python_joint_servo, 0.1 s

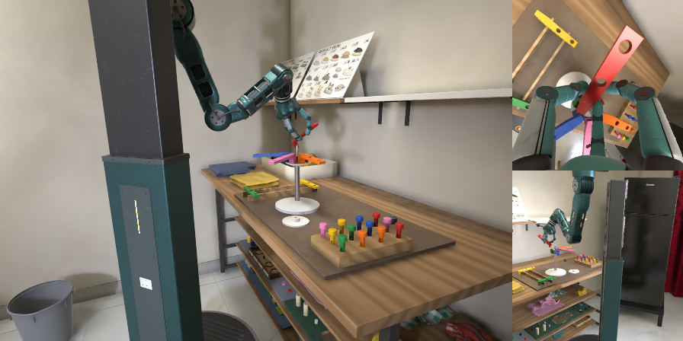R joints 57 12 116 38 -112 78, 361 -322 285, 24 -42 -87, -60 -77 21, 30, tips 0 -25 152, 20 11 151, -20 11 151. Torso joints 838. Base. Camera -741 -651 401, 88 42 -21, 43 -90 -3
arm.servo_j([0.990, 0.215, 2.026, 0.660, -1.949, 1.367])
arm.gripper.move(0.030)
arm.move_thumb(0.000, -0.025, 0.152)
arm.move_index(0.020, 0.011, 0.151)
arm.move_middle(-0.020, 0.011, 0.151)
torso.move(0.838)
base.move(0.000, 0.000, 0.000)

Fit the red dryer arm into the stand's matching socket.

arm.servo_j([1.082, 0.349, 1.854, 0.720, -1.932, 1.622])
arm.gripper.move(0.016)
arm.move_thumb(0.000, -0.019, 0.150)
arm.move_index(0.021, 0.008, 0.151)
arm.move_middle(-0.019, 0.007, 0.151)
